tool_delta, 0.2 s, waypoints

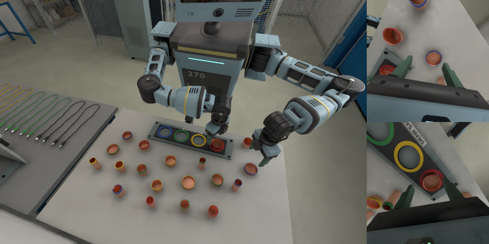R 151 652 470, 0 100 0, 73 -1 68, 72. L 317 632 357, -1 100 0, 20 1 -98, 76. Base. Camera 727, 0 75 66, 100 0 0

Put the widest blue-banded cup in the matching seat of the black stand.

R536481470500500501500 L483522525499500500500 B500500500
